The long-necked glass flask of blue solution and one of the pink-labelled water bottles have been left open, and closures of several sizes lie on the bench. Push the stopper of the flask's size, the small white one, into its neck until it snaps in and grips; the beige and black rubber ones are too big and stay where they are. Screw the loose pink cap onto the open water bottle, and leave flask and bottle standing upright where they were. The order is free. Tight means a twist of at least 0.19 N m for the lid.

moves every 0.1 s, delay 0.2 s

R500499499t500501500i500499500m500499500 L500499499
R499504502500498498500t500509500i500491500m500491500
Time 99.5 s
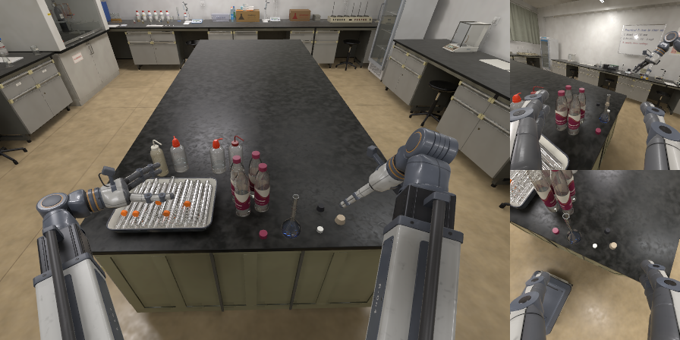C539 R572624373489590542587488548126t500425646i512574647m488574647e570579326 L429619380587507550550493414126t500575645i512426647m488426647e391615330

R497512507501494496500t500512500i500488500m500488500
R495521513501491493500t500511499i500489499m500489499
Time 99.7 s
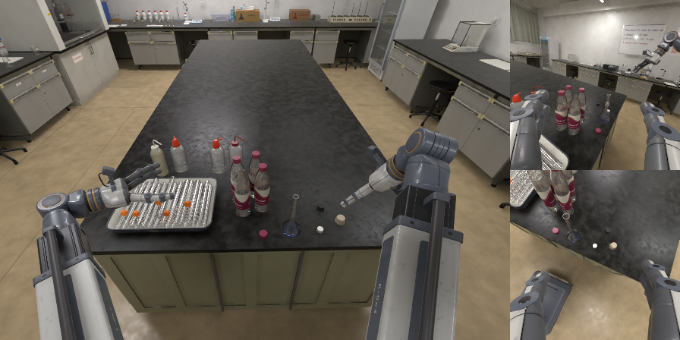C539 R572625373490590542587488548125t500428646i512571647m488571647e569580326 L429619380587507550550493414126t500575645i512426647m488426647e391615330

R494529518502488490500t500508499i500490499m500490499
R493533521502486488500t500506500i500489500m500489500
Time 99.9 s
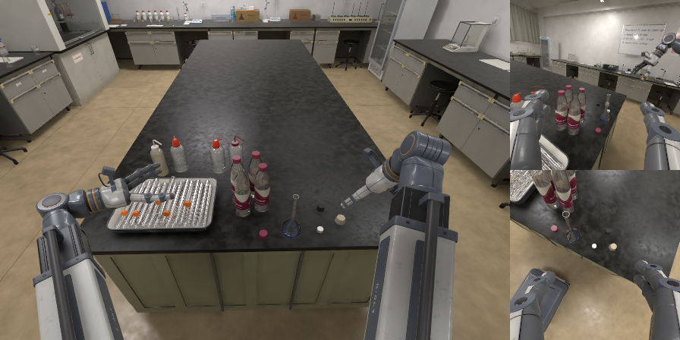C539 R571629376491591542583483554108t500437646i512562647m488562647e568583329 L429619380587507550550493414126t500575645i512426647m488426647e391615330

R493534521502485488500t500506500i500488500m500488500
R493534521502485488500t500506500i500488500m500488500
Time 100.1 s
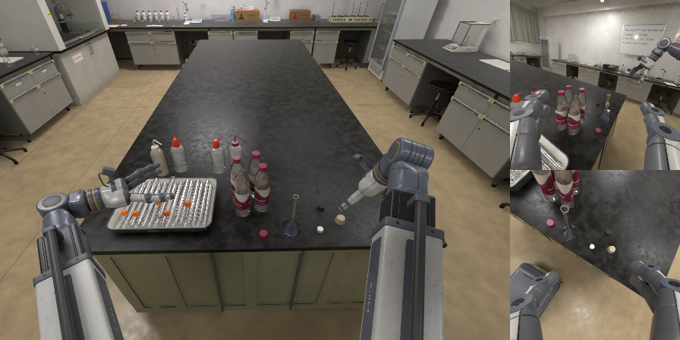C539 R569637380495591542575476562098t500441645i512556646m488556646e565589332 L429619380587507550550493414126t500575645i512426647m488426647e391615330

R492534521503485488500t500507500i500488500m500488500
R492535521502485488500t500508500i500488500m500488500
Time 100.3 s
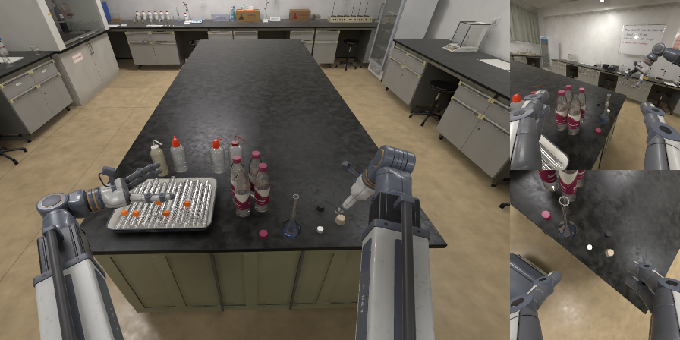C539 R568642384497591542567471568089t500444646i512550647m488550647e564592334 L429619380587507550550493414126t500575645i512426647m488426647e391615330

R493535520502484488500t500509500i500488500m500488500
R494534520501484489500t500509500i500488500m500488500
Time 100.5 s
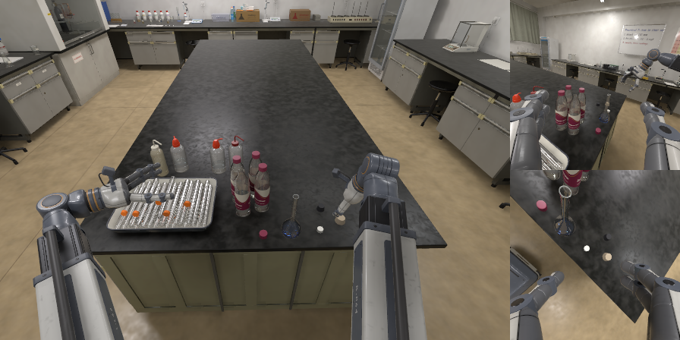C539 R566652390501590544554463576075t500449646i512541647m488541647e560601339 L429619380587507550550493414126t500575645i512426647m488426647e391615330

R494534519499484490500t500509500i500489500m500489500
R495533518497483491500t500509500i500495500m500495500
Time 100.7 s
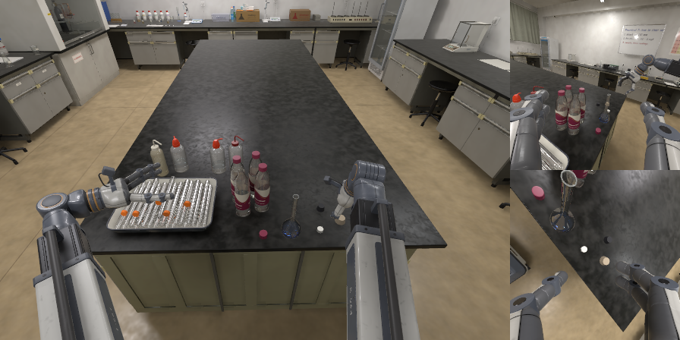C539 R565660394503589545541458581062t500454646i512534647m488534647e558607343 L429619380587507550550493414126t500575645i512426647m488426647e391615330

R496532516496483492500t500511500i500495500m500495500
R497531514495483493500t500512500
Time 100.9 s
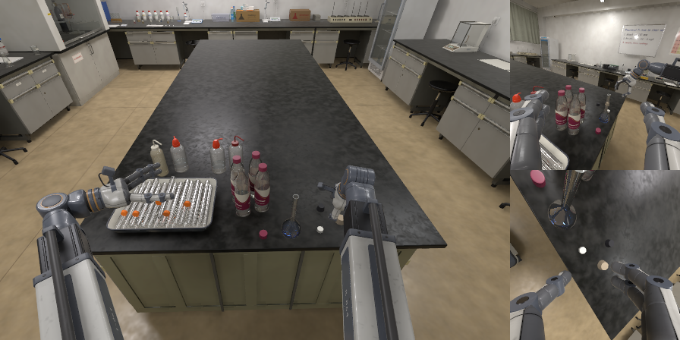C539 R564667398504590543527458586052t500460646i512529647m488529647e557613347 L429619380587507550550493414126t500575645i512426647m488426647e391615330

R498530513493483494500t500502500
R499527512492484496500t500509498i500491498m500491498
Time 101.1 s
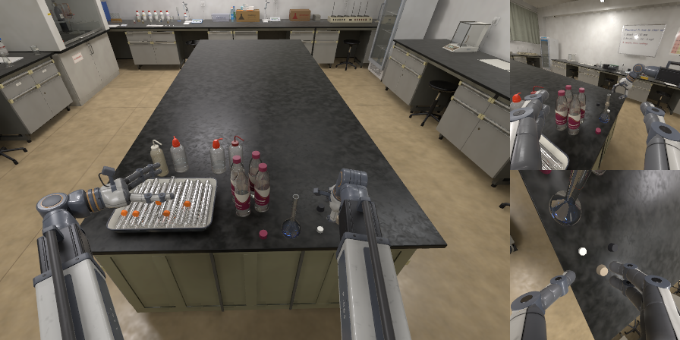C539 R563673401504591541517459590045t500465646i512528647m488528647e557615350 L429619380587507550550493414126t500575645i512426647m488426647e391615330

R500525510490484497500t500503500i500498500m500498500
R500523507489484497500t500510498i500495499m500495499
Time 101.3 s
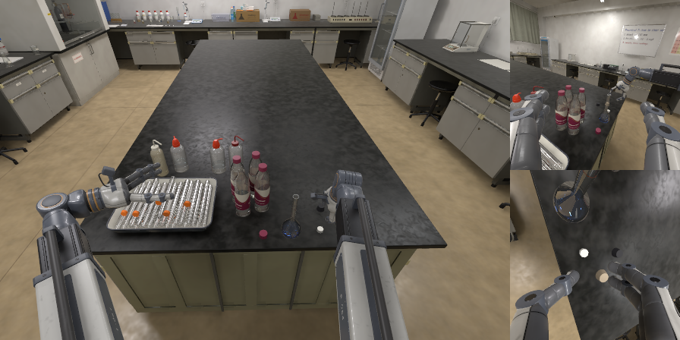C539 R563679404502593536504464593041t500468646i512526647m488526647e557620355 L429619380587507550550493414126t500575645i512426647m488426647e391615330

R501523506488485498500t500501501i500504501m500504501
R501522506487486498500
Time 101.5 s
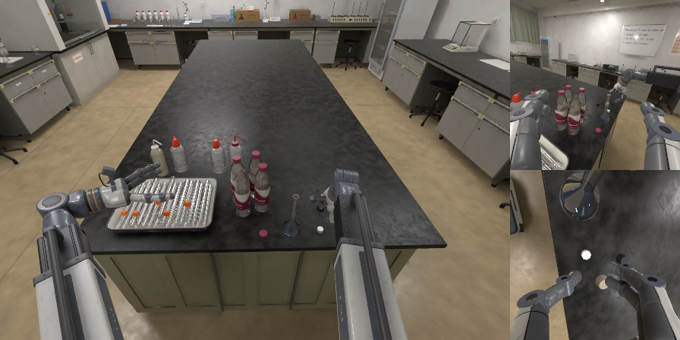C539 R563686406500596527489473596031t500473645i512522646m488522646e558625365 L429619380587507550550493414126t500575645i512426647m488426647e391615330

R502521506487486498500t500497501
R501519505488487498500
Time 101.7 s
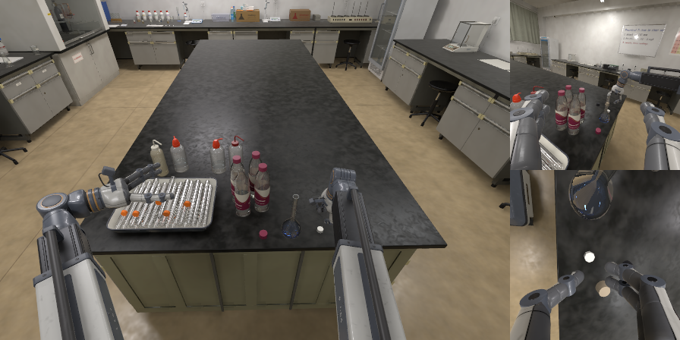C539 R563691407499598518479483596033t500474645i512524646m488524646e559628372 L429619380587507550550493414126t500575645i512426647m488426647e391615330

R500516504490488499500
R500512503493491499500
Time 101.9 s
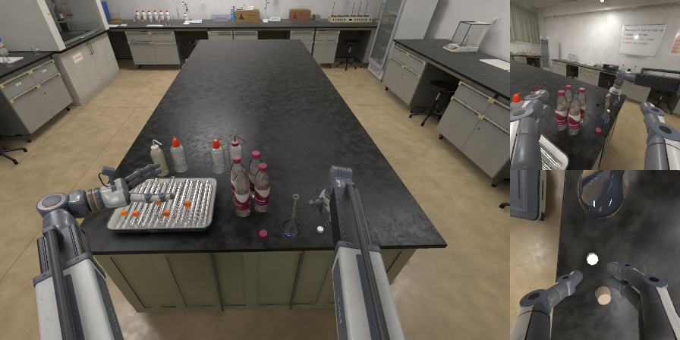C539 R563696408499600508469492595035t500473646i512525647m488525647e560631378 L429619380587507550550493414126t500575645i512426647m488426647e391615330

R501508502495494499500
hold
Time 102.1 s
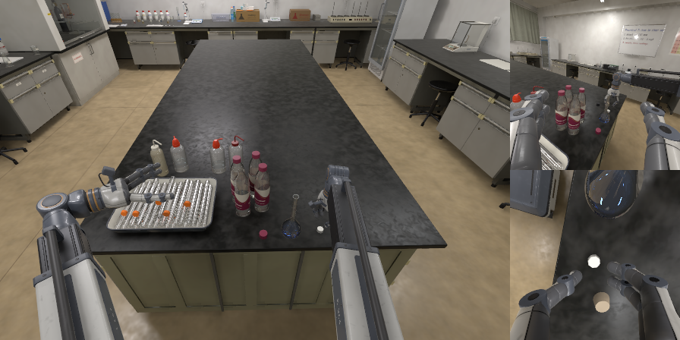C539 R563699409499600503462497592036t500473646i512525647m488525647e560634382 L429619380587507550550493414126t500575645i512426647m488426647e391615330

R500500500499499500500
hold
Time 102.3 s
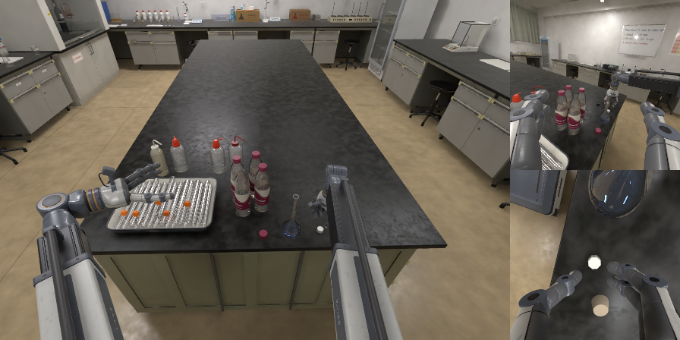C539 R564700409500600500460500591036t500473646i512526647m488526647e560635384 L429619380587507550550493414126t500575645i512426647m488426647e391615330

hold
R500499499
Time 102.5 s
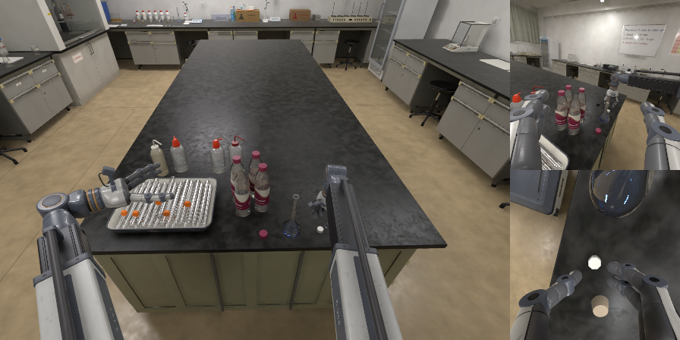C539 R563700409500600500459500591036t500473646i512526647m488526647e560635384 L429619380587507550550493414126t500575645i512426647m488426647e391615330

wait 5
R500497499
hold
hold
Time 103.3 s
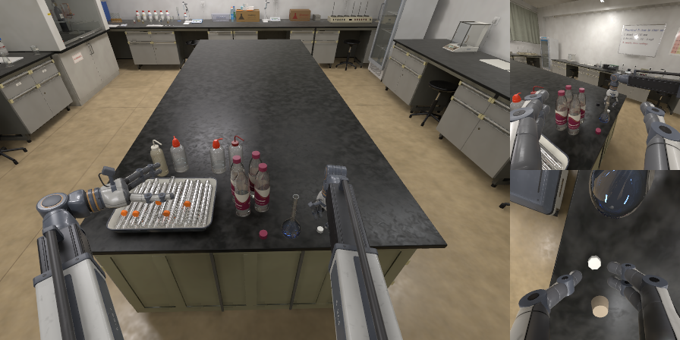C539 R563700409500600500459500591036t500473646i512526647m488526647e560635384 L429619380587507550550493414126t500575645i512426647m488426647e391615330

R501500499
R501508498
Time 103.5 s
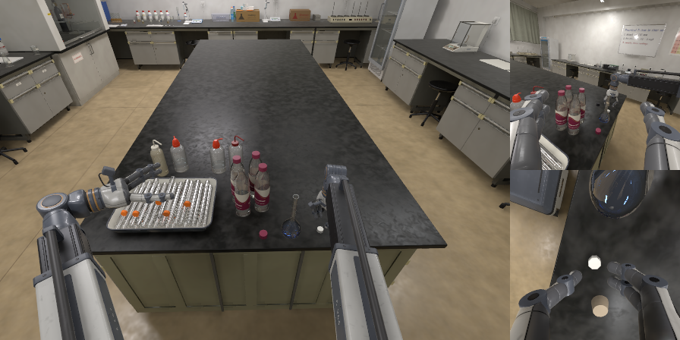C539 R563700409500600500459500591036t500473646i512526647m488526647e560635384 L429619380587507550550493414126t500575645i512426647m488426647e391615330

R501517497500501500500
R500519497
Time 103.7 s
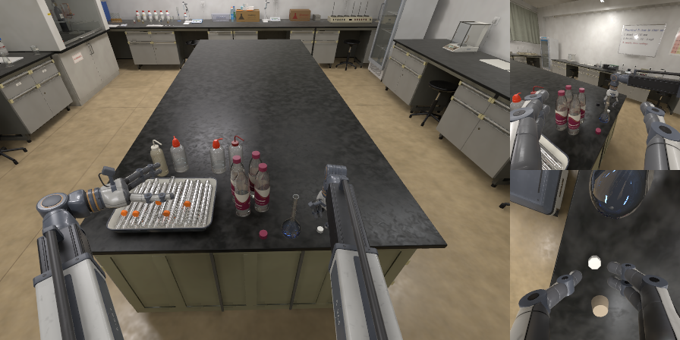C539 R564700409500600500459500591036t500473646i512526647m488526647e560636384 L429619380587507550550493414126t500575645i512426647m488426647e391615330

R500516498
R500513499
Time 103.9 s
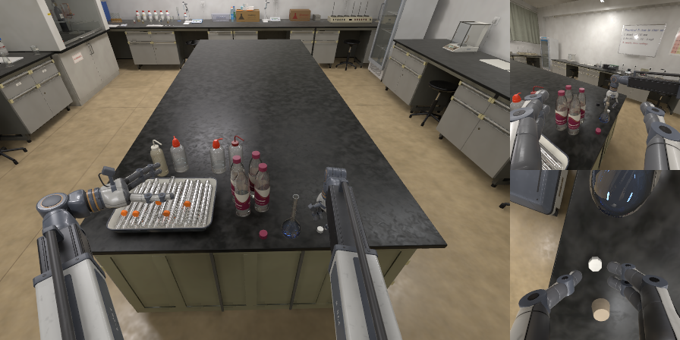C539 R564705408500600500460500592036t500473646i512526647m488526647e560640384 L429619380587507550550493414126t500575645i512426647m488426647e391615330

R500512499
R501510499
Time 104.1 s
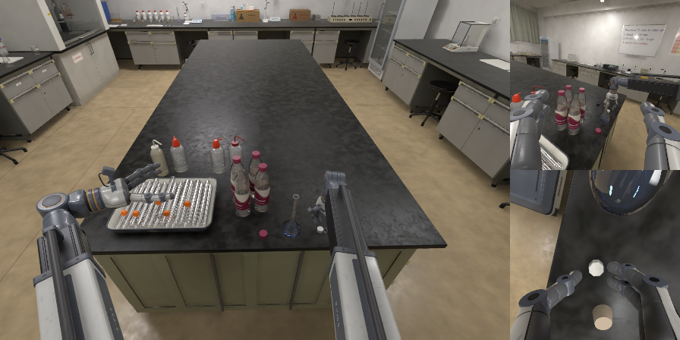C539 R564707408500600500460500592036t500473646i512526647m488526647e560641384 L429619380587507550550493414126t500575645i512426647m488426647e391615330

R500509499
R500505499
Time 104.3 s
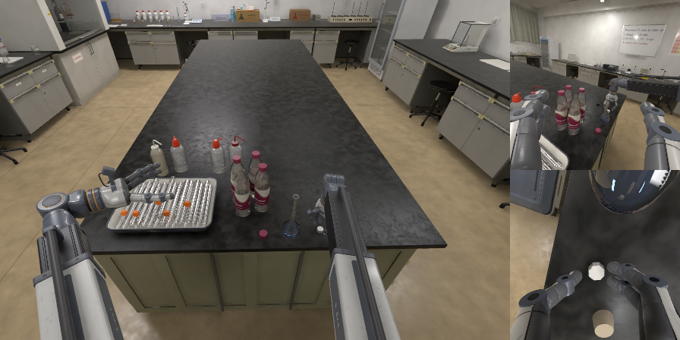C539 R564710408500600500460500592036t500473646i512526647m488526647e560644384 L429619380587507550550493414126t500575645i512426647m488426647e391615330

hold
hold
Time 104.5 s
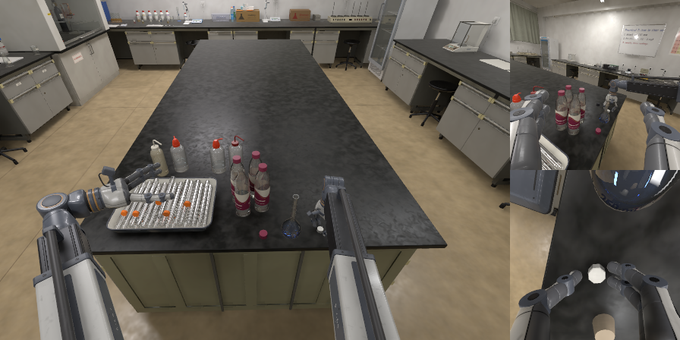C539 R564713408500600500460500592036t500473646i512526647m488526647e560646384 L429619380587507550550493414126t500575645i512426647m488426647e391615330

Rt500504500i500496500m500496500
Rt500505500i500495500m500495500
Rt500505500i500495500m500495500
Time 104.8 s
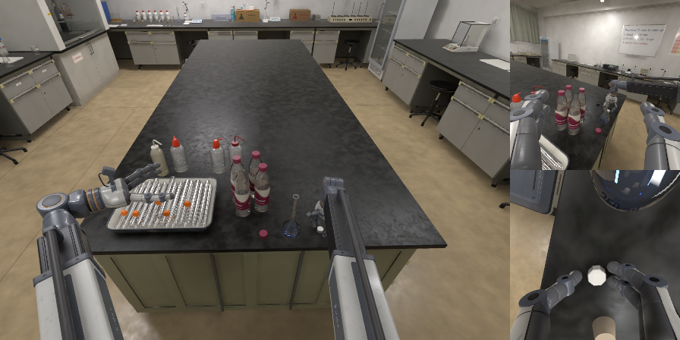C539 R564713408500600500460500592034t500473646i512525647m488525647e560646384 L429619380587507550550493414126t500575645i512426647m488426647e391615330

Rt500505500i500495500m500495500
Rt500505500i500495500m500495500
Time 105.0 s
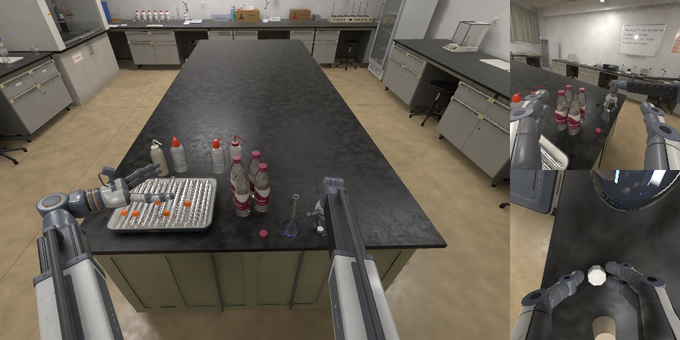C539 R564713408500600500460500592027t500477646i512521647m488521647e560646384 L429619380587507550550493414126t500575645i512426647m488426647e391615330

Rt500505500i500495500m500495500
Rt500502500i500495500m500495500
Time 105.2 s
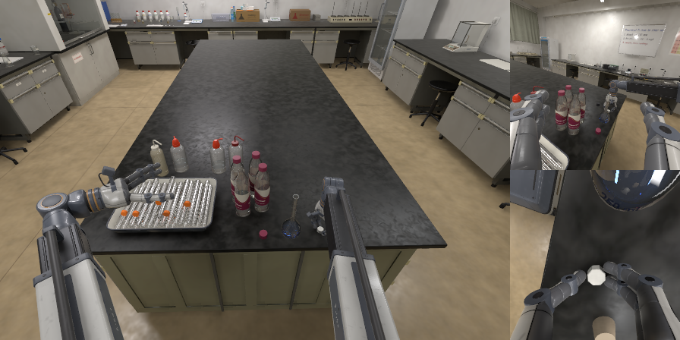C539 R564713408500600500460500592022t500480646i512519647m488519647e560646384 L429619380587507550550493414126t500575645i512426647m488426647e391615330

Rt500504499i500497499m500497499
Rt500513495i500491496m500491496
Rt500521491i500486494m500485494
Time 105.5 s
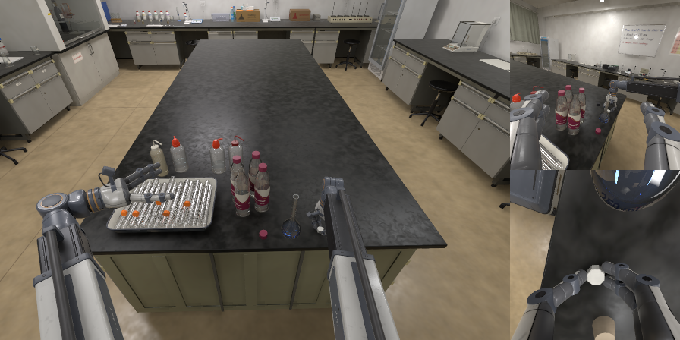C539 R564713408500600500460500592020t500480646i512517647m488517647e560646384 L429619380587507550550493414126t500575645i512426647m488426647e391615330

Rt500523489i500484493m500483493
Rm500483493
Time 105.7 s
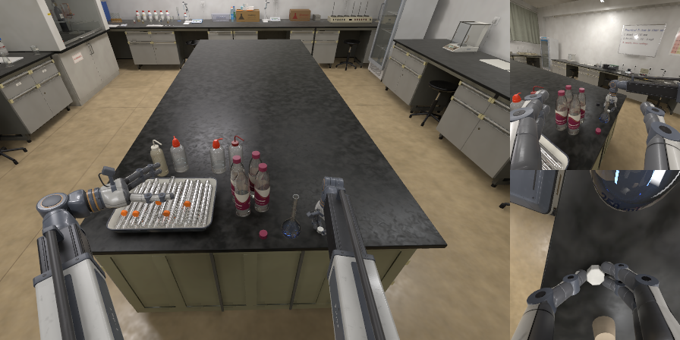C539 R564713408500600500460500592018t500482646i512516646m488517646e560646384 L429619380587507550550493414126t500575645i512426647m488426647e391615330

R500497499i500484494m500482493
R500486499501499499500
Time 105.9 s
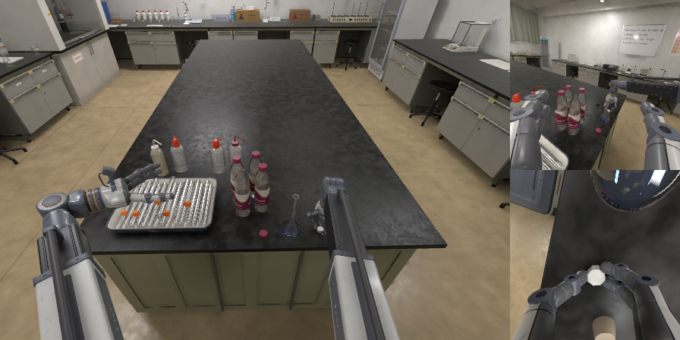C539 R564713408500600500460500592016t500483645i512516646m488517646e560646384 L429619380587507550550493414126t500575645i512426647m488426647e391615330

R499474499503498499500
R497466498507495498500
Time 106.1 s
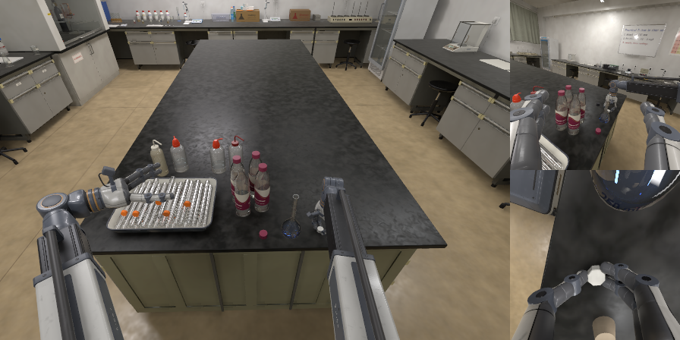C539 R564712408500600500460500592016t500483645i512516646m488517646e560644384 L429619380587507550550493414126t500575645i512426647m488426647e391615330

R496463498510491496500
R495464497512489495500
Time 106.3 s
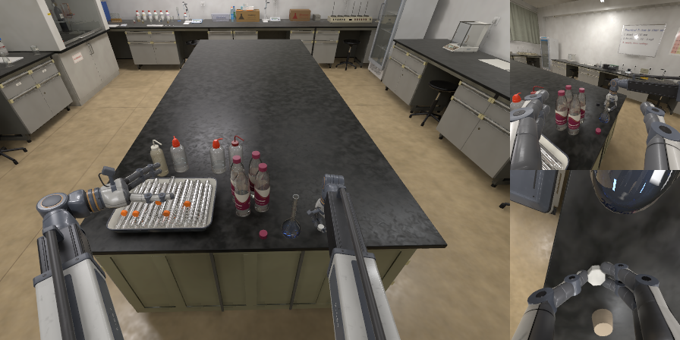C539 R563706408501600503458498591016t500483645i512516646m488517646e559639381 L429619380587507550550493414126t500575645i512426647m488426647e391615330

R495465497513489495500
R495466498514489495500
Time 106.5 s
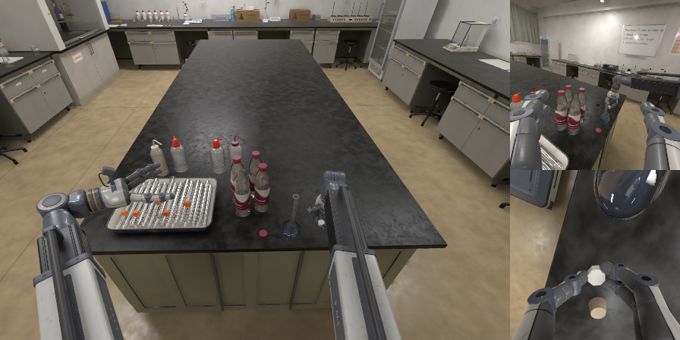C539 R563700408503600509453493588016t500483645i512516646m488517646e557635378 L429619380587507550550493414126t500575645i512426647m488426647e391615330

R494466498513488495500
R493464498512487495500
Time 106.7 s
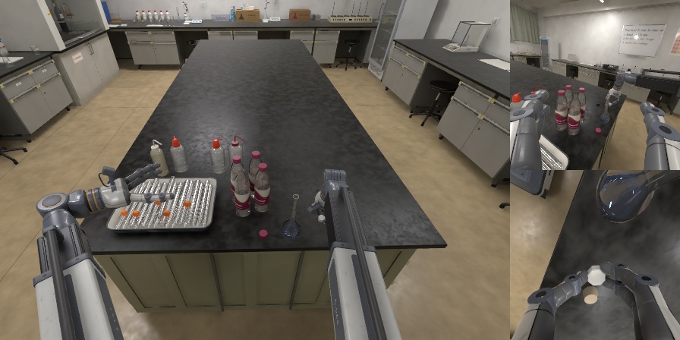C539 R561691408506598521444486582016t500483645i512516646m488517646e554628368 L429619380587507550550493414126t500575645i512426647m488426647e391615330

R492461498510486496500
R490457498506484496500
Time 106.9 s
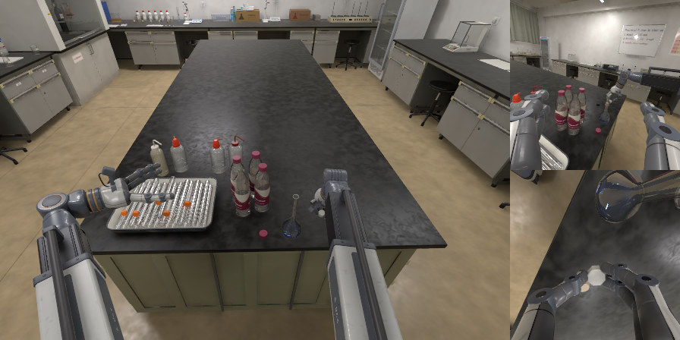C539 R560684408507595531436481574016t500483645i512516646m488517646e552623363 L429619380587507550550493414126t500575645i512426647m488426647e391615330

R488454499502483496500
R487455499496485497500
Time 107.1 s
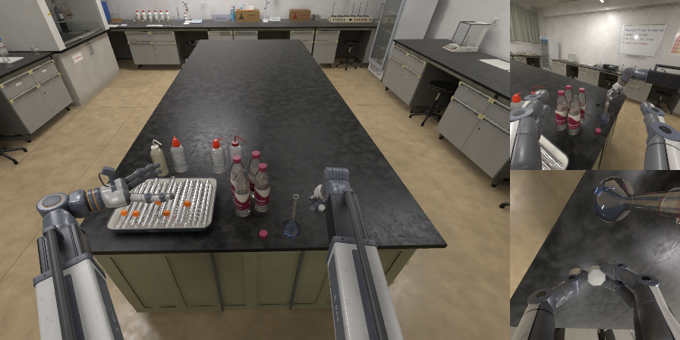C539 R558676408506592538428478566016t500483645i512516646m488517646e551617359 L429619380587507550550493414126t500575645i512426647m488426647e391615330

R486459500490486498500
R484464501487487498500
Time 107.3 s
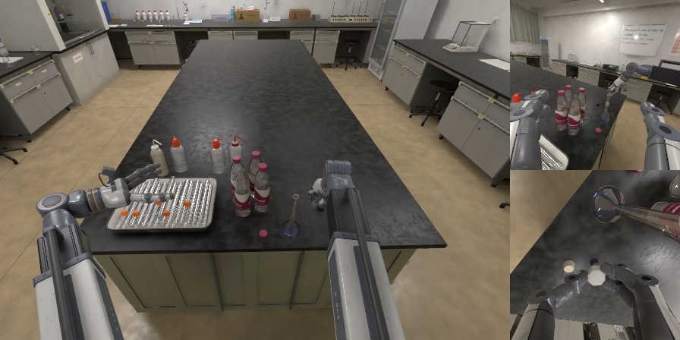C539 R555666408504592539420480556016t500483645i512516646m488517646e550609360 L429619380587507550550493414126t500575645i512426647m488426647e391615330

R482468501486488498500
R479474500486489499500
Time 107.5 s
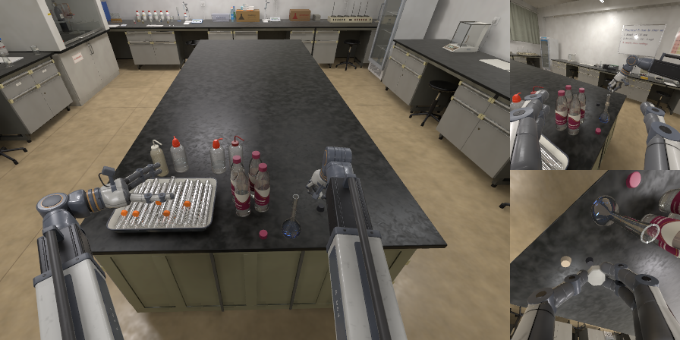C539 R553660408503594533415484551016t500483645i512516646m488517646e549604363 L429619380587507550550493414126t500575645i512426647m488426647e391615330

R475481501486489499500
R472490501487490500500
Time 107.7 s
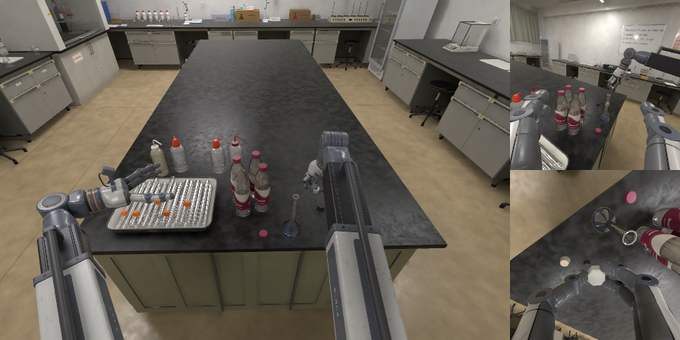C539 R549653408502597524411491544016t500483645i512516646m488517646e546597369 L429619380587507550550493414126t500575645i512426647m488426647e391615330

R471496500489492500500
R477500499492495500500
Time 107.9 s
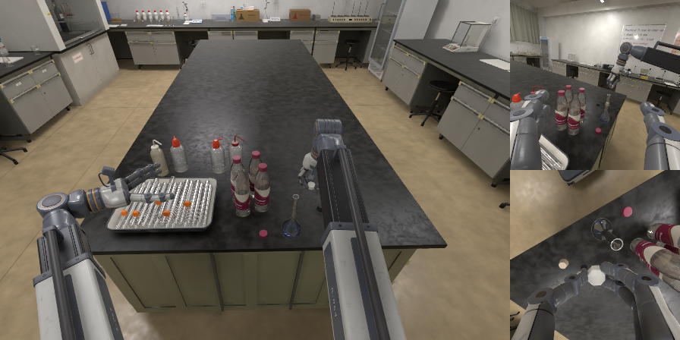C539 R542648408501599511407497536016t500483645i512516646m488517646e540592378 L429619380587507550550493414126t500575645i512426647m488426647e391615330

R485500499494496500500
R493500499
